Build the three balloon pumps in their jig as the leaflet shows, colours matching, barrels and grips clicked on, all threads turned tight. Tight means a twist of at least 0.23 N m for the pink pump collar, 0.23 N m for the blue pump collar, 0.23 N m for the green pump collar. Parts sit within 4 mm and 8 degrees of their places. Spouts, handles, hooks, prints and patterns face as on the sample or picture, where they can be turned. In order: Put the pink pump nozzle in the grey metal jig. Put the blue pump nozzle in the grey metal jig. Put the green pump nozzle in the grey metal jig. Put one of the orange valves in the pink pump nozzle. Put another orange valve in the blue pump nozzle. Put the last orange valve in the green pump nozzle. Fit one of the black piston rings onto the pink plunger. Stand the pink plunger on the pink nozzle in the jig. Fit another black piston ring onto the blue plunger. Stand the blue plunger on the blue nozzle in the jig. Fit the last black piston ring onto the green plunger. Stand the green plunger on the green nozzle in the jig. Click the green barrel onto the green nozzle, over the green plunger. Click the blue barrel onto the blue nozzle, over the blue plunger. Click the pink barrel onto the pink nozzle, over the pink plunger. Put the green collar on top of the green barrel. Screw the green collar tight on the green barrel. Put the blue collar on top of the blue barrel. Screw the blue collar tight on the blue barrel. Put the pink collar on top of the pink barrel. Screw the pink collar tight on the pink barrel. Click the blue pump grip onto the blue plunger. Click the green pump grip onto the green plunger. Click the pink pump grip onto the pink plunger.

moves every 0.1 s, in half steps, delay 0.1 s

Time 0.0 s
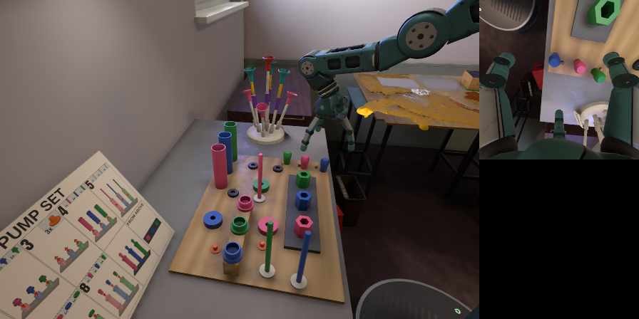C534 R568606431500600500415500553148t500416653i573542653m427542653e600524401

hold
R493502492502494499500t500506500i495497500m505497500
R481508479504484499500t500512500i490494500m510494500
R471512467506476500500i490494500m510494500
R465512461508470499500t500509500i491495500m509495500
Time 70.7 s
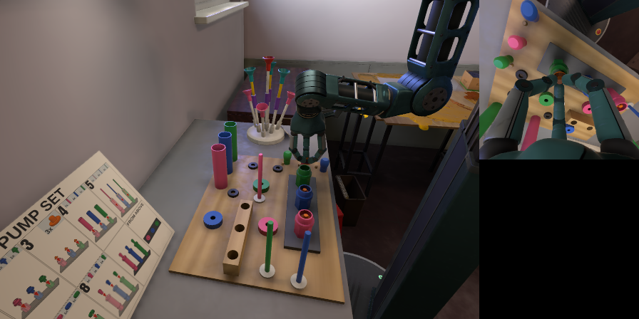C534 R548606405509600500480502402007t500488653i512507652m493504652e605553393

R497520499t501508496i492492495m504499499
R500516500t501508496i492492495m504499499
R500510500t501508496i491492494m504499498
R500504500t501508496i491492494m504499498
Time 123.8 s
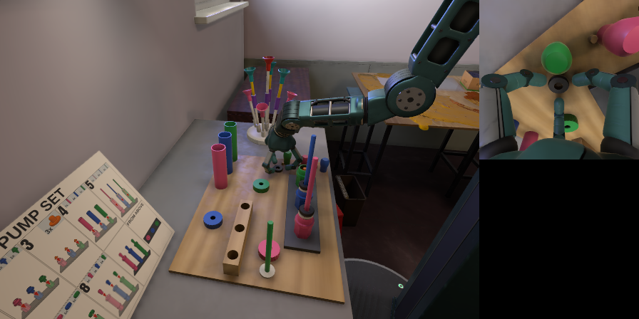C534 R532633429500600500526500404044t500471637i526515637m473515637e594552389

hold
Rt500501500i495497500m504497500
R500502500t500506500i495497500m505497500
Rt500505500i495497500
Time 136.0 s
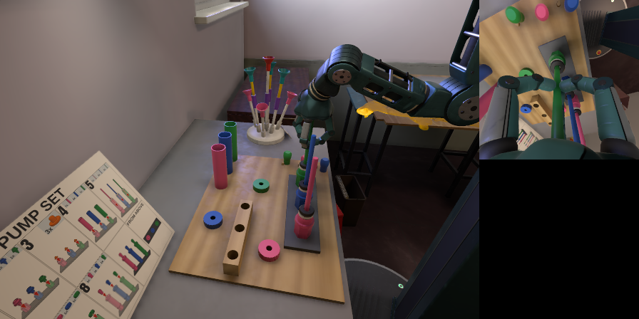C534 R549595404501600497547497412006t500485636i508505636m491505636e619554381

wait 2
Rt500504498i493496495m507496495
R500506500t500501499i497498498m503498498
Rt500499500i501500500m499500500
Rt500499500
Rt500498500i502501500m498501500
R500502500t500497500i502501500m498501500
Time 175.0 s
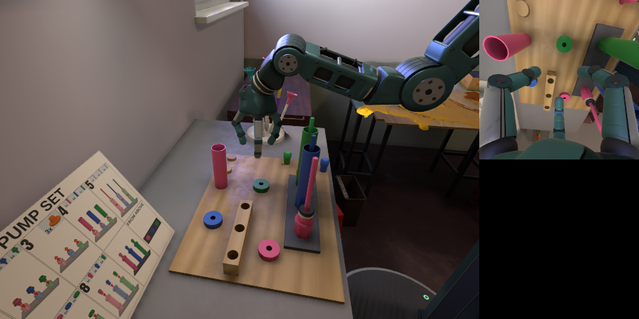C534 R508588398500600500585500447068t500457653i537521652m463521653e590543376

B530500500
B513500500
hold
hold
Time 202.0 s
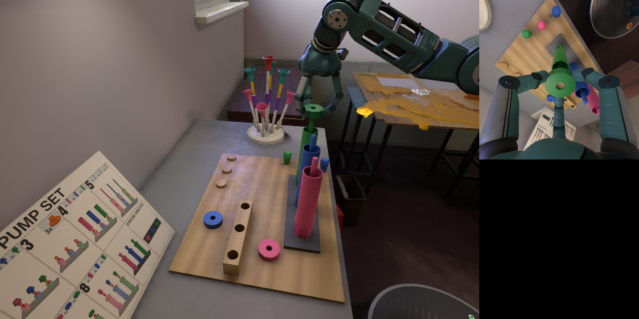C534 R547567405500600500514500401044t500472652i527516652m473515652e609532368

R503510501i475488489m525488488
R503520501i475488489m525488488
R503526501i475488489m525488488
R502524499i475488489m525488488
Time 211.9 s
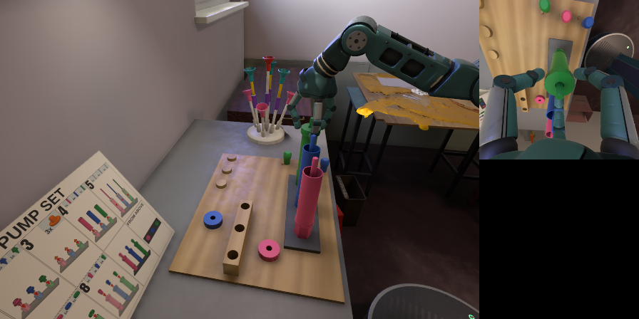C534 R548581405500600500582500443055t500465653i531518653m469518653e621540369

R502502499499548498500t500506500i495497500m505497500
R502502499499586498500t500502499i498499499m503498499
R499502498500604500500t500506498i494496498m507496497
R497502499500608500500t500509497i489494496m512493495
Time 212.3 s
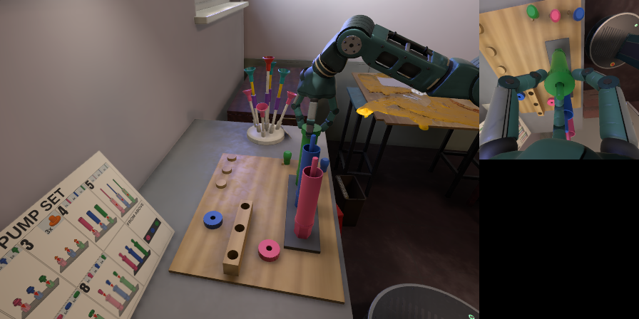C534 R548581405500600499556499417047t500469653i528516653m472516653e618538367

R498500501500610500500t500510496i488493495m512493495
R498500501502610499500t500510497i489493496
R498500501502608499500
R498498501500608500500t500509497
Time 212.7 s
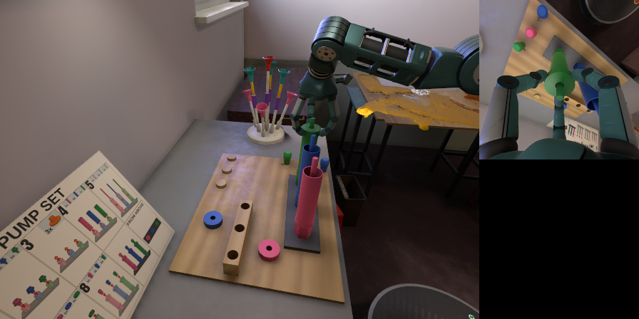C534 R548581405500600500478500402046t500469652i527516652m473515652e607530368

R500498500500598500500
R500500500500586500500
R500498500500572500500
R501498502500542500500
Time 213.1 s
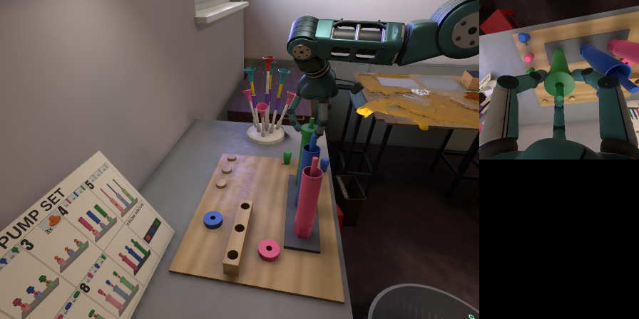C534 R548581405500600501415500448046t500469652i527516652m473515652e593511375

hold
hold
hold
hold
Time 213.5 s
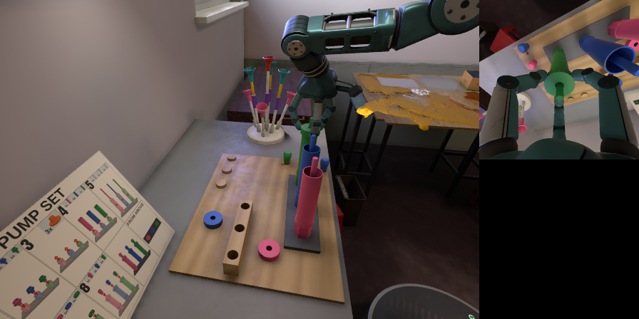C534 R548581405500600501409500458046t500469652i527516652m473515652e592508375

R500498500500496500500t500506498i493496497m507496497
R500498500500494500500t500501500i498499500m502499500
R502498499500490500500t500499500i501500500m499500500
R501500497500480500500t500499500i501501500m499501500
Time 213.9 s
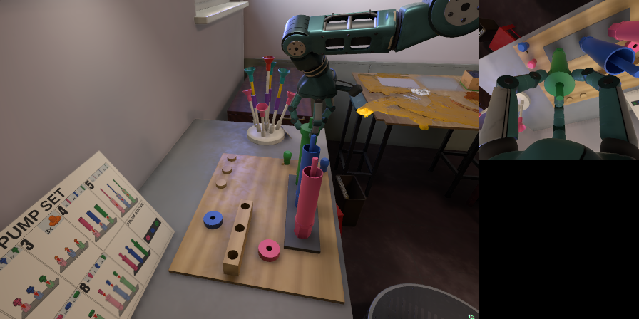C534 R548581405500600500411500455047t500468653i528516652m473516653e593509375

R499500498498450501500t500498500i502501500m498501500
R500500500500416500500t500498500i502501500m498501500
R502500499500400500500t500497500i502501500m498501500
R502500499500394500500m498501500
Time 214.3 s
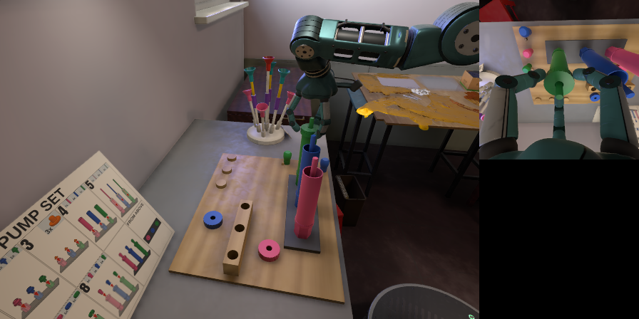C534 R548581405500600500447500415053t500465653i530518653m470517653e601524370

R502500499500392500500
R502502499502392499500
R502500499500394500500
R502500499500392500500
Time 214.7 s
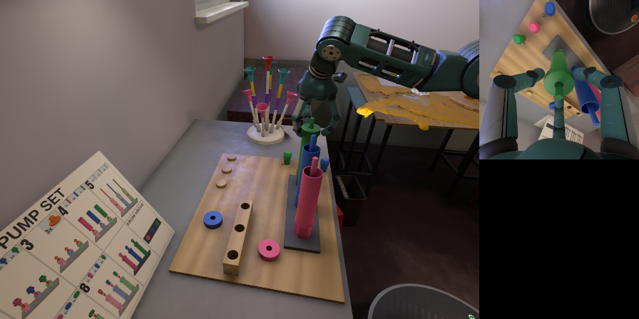C534 R548581405501600499525499403055t500464653i531518653m469518653e613536367

R501500502500392500500
R501500502501398502500
R501498502501434502500
R501500502501474502500
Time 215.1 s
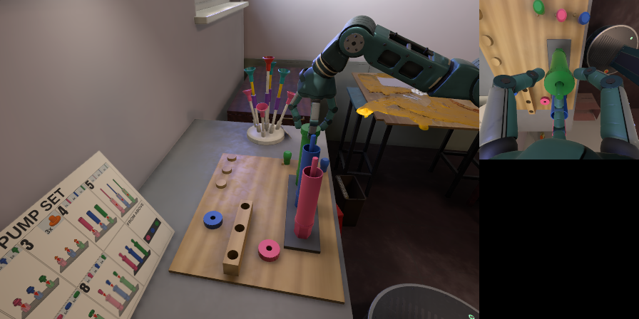C534 R548581405500600500579500438055t500464653i531518653m469518653e620540368

hold
hold
R500502500499506498500t500503500i498499500m503499500
R502502499499518498500t500506500i495497500m505497500
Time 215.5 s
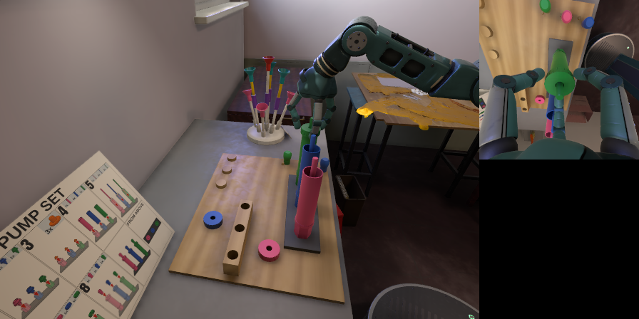C534 R548581405500600500582500442055t500464653i531518653m469518653e621540369

R502500499500554500500
R500500500500590500500t500506500i495497500m505497500
R497500499500606500500t500503499i498499499m503498499
R497500499500608500500t500506498i494496498m507496497
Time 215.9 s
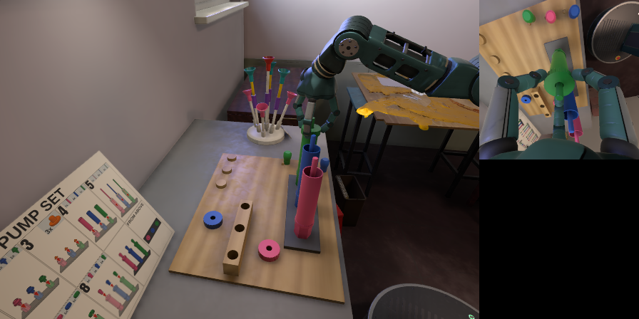C534 R548581405500600500546500411047t500468653i528516653m472516653e618538367

R498500501500610500500t500509496i489494495m512493495
R498500501500610500500t500510496i488493495m512493495
R500500500502610499500t500509497
R500498500500606500500i489494496
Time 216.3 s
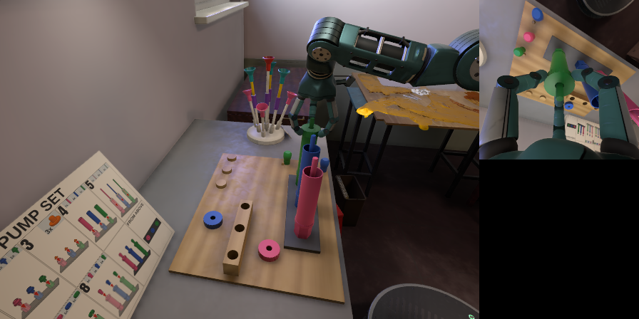C534 R548582405500600500457500410046t500469652i527516652m473515652e604526369

R500498500500596500500
R498498501499586498500
R500498500499570498500
R503498501500538500500
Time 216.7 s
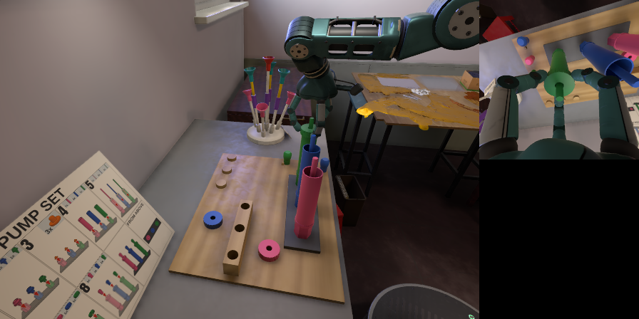C534 R548582405500600500414500449046t500469652i527516652m473515652e595513373

hold
hold
hold
hold
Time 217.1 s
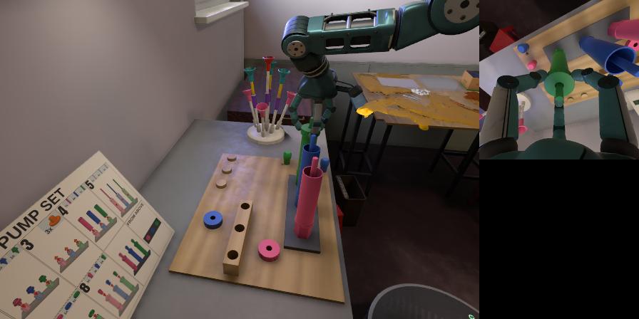C534 R548582405500600500409500458046t500469652i527516652m473515652e592508376

R500498500500496500500t500508498i491495497m510494497
R500498500500494500500t500503499i496498499m504498499
R499498498500490500500t500499500i501500500m499500500
R499500498500482500500t500499500
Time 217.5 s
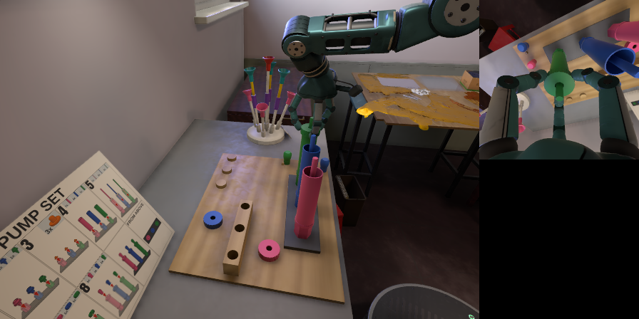C534 R548581405500600500411500455047t500469653i528516652m473516653e593509375

R500500500500450500500t500498500i501501500m499501500
R500500500500416500500t500498500i502501500m498501500
R503500497500398500500t500497500i503501500m498501500
R504500499500394500500i502501500
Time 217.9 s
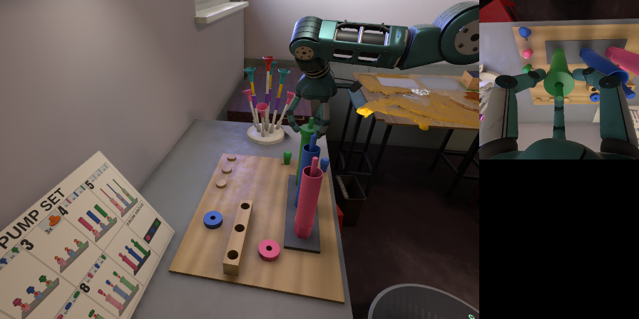C534 R548581405500600500448500415052t500466653i530517652m470517653e602524370

R502500499500392500500m498501500
R500500500500392500500
R501500502500394500500
R501500502500394500500
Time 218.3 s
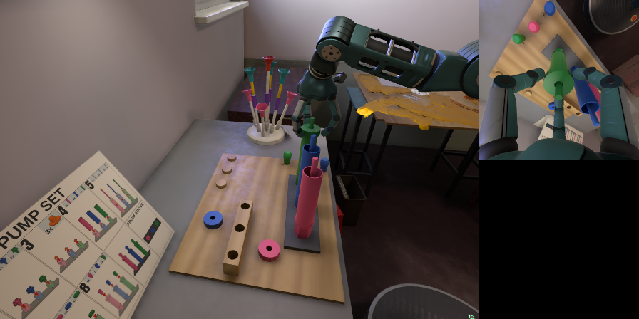C534 R548581405501600499525499403055t500464653i531518653m469518653e613535367

R503500501501394502500
R502500499501398502500
R501498502501432502500
hold
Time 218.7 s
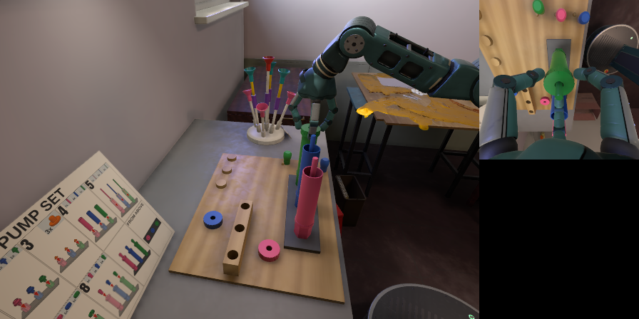C534 R548581405500600500581500441055t500464653i531518653m469518653e621540369

R500502500500496500500
hold
Rt500503500i498499500m503498500
R502500499500506500500t500506500i496497500m505497500
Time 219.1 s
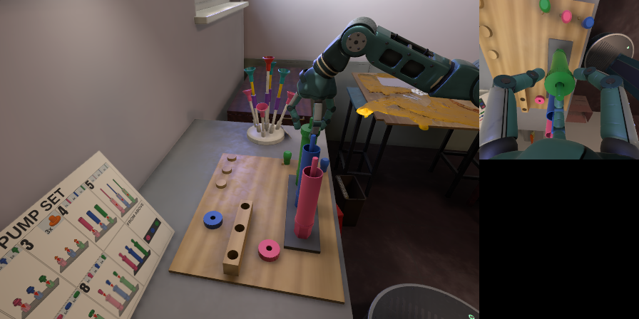C534 R548581405500600500582500443055t500464653i531518653m469518653e621540369

R502500499500516500500
R500500500499550498500t500506500i496497500m505497500
R500502500499586498500t500502499i498499499m503498499
R499502498500604500500t500505498i494496498m507496497
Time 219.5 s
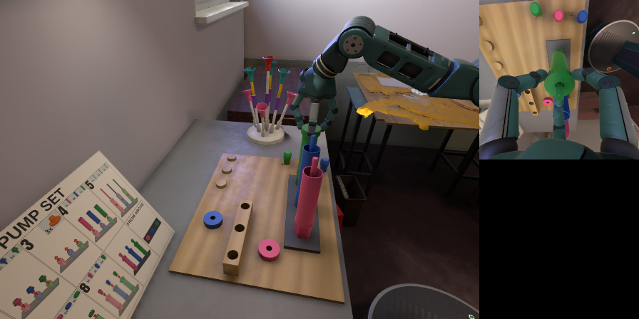C534 R548581405500600500564499423047t500469653i529517653m472516653e620539368

R499502498500608500500t500508497i489494496m511494496
R498500501500610500500t500510497i488493496m512493496
R498500501502610499500
R498500501502608499500
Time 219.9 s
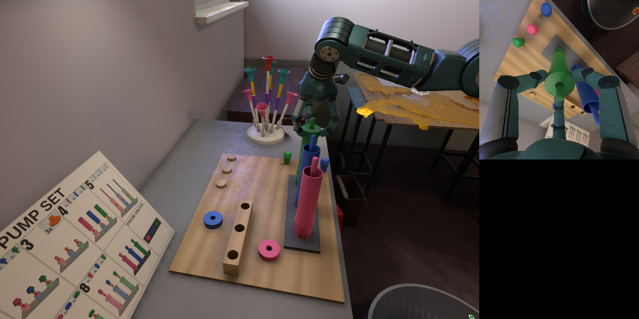C534 R548582405500600500478500402046t500470652i528516652m473515653e607530368

R498498501500608500500m511494496
R498498501500598500500
R498500501500584500500
R500498500500572500500
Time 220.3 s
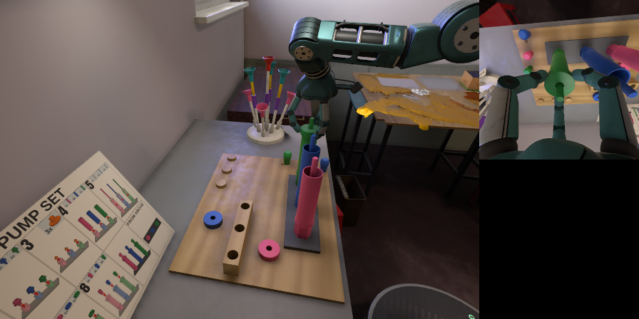C534 R548582405500600500423500436046t500470652i528516652m473515653e598518372

R503498501500542500500
R503498501500514500500
hold
hold
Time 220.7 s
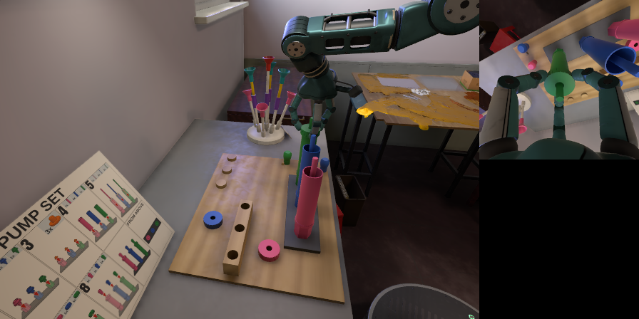C534 R548582405500600500409500458046t500470652i528516652m473515653e592508375

R500500500500496500500t500506498i492495497m508495497
R500500500500494500500t500502499i498499499m502499499
R500498500500490500500t500499500i501500500m499500500
R499498498500480500500t500499500i501501500m499501500
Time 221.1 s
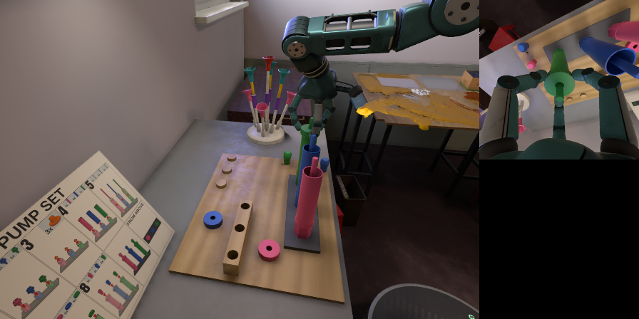C534 R548582405500600500411500455047t500469652i528516652m473516653e593509375

R499500498500450500500t500498500i501501500m499501500
R500500500500416500500t500498500i502501500m498501500
R502500499500398500500t500496500i503502500m497502500
R502500499500394500500i502501500
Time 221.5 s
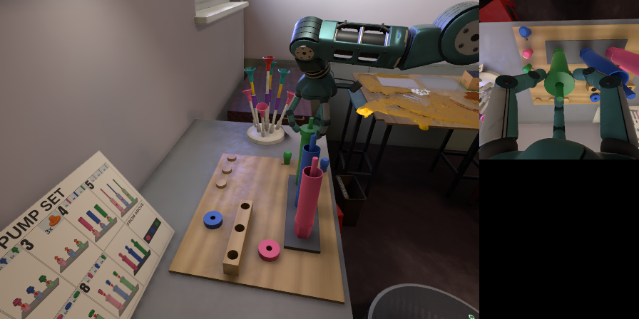C534 R548582405500600500440500420052t500466653i530517653m471517653e598519371

R502500499500394500500
R502500499500392500500
R502500499500392500500
R503500501500392500500
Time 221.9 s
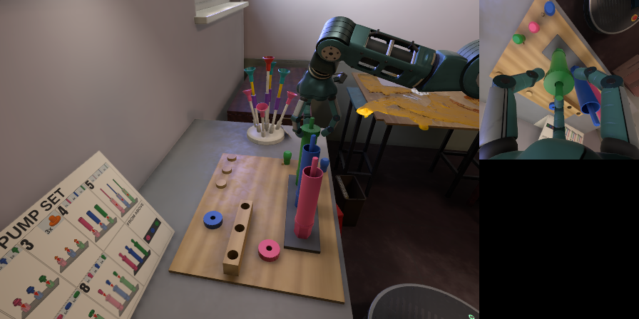C534 R548582405500600499516499401056t500464653i532518653m469518653e611533367

R503500501500394500500
R500500500501398502500
R499500503501432502500
hold
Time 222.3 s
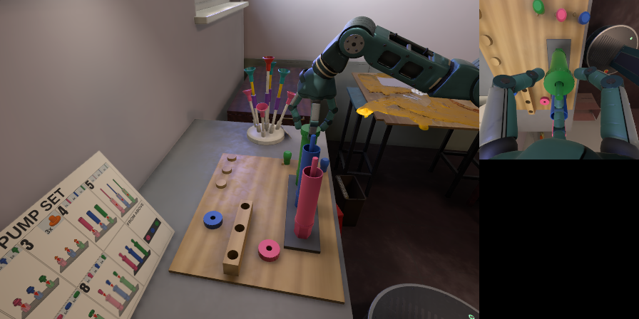C534 R548581405500600500581500441056t500464653i532518653m468518653e621540369

R500500500500496500500
hold
Rt500503500i498499500m503498500
R502502499500506500500t500505500i495497500m505497500
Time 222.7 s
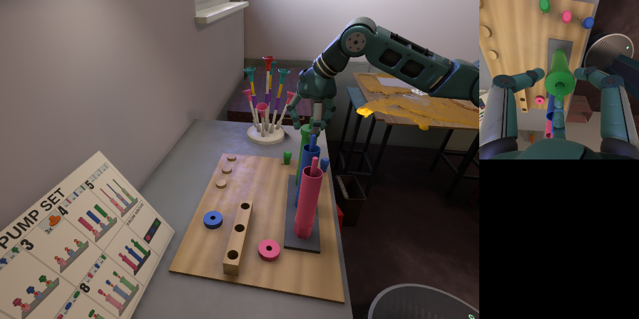C534 R548581405500600500582500443056t500464653i532518653m468518653e621540369

R502502499500516500500t500505500
R502502499500550500500t500505500i496497500m505497500
R500500500499586498500t500501499i499499499m502499499
R497500499499604498500t500504498i495497498m506497497
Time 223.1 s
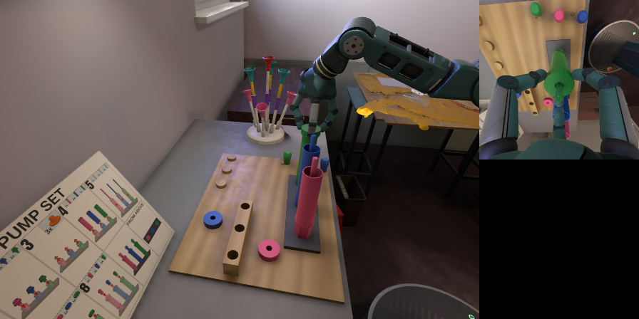C534 R548582405500600500564500423048t500468653i528516653m472516653e620540368

R497502499500610500500t500508497i490494496m510494496
R498500501501610502500t500510497i488493496m512493496
R498498501502608499500
R498498501502608499500
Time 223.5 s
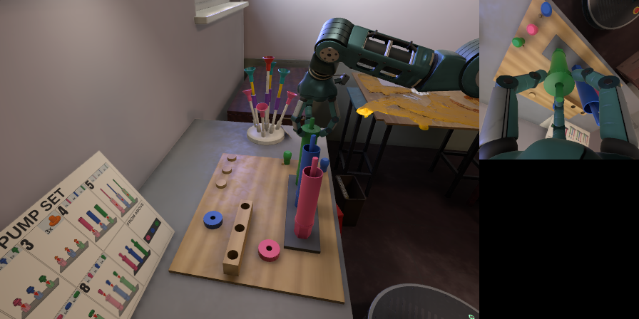C534 R548582405500600500488499401046t500469652i527516652m474515652e610533367

R498498501500608500500
R500498500500596500500
R500498500500582500500
R501498502500572500500
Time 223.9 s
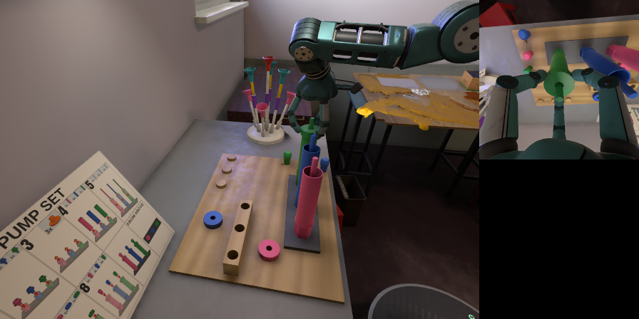C534 R548582405500600500419500441046t500469652i527516652m474515652e596515373

R503498501500544500500
R502498499500516500500
hold
hold
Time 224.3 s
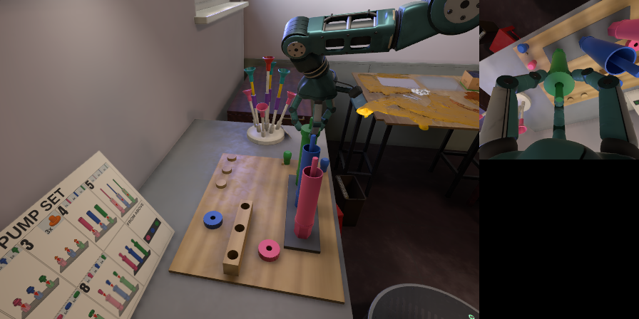C534 R548582405500600500409500458046t500469652i527516652m474515652e592508375

R500500500500496500500t500507498i492495497m508495497
R500500500500492500500t500502499i497498499m503498499
R500498500500490500500t500499500i501500500m499500500
R500498500500482500500t500499500i501501500m499501500
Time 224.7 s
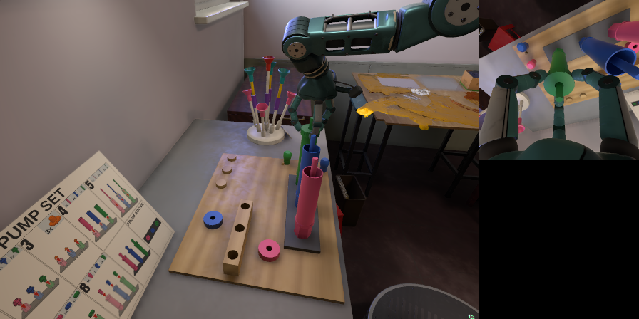C534 R548582405500600500411500455047t500468652i528516652m473515653e593509375

R500500500500452500500t500498500i502501500m498501500
R500500500500420500500t500498500i502501500m498501500
R501500497500402500500t500497500i502501500m498501500
R502500499500396500500m498501500
